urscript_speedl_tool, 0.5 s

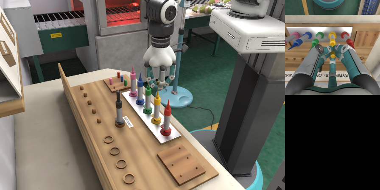R 60 395 642, 1 100 0, -45 0 -89, 7, tips 0 -12 146, 12 -4 146, 8 10 147, -6 9 147, -10 -4 146. Base. Camera 588, 1 56 83, 100 -1 0

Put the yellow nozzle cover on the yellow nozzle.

speedl(in_tool([0.000, -0.001, 0.051, 0.00, 0.00, 0.00]), a=5)
rq_move(255)
set_thumb([0.000, 0.000, 0.000])
set_index([0.000, 0.000, 0.000])
set_middle([0.000, 0.000, 0.000])
set_ring([0.000, 0.000, 0.000])
set_little([0.000, 0.000, 0.000])
set_base([0.000, 0.000, 0.000])
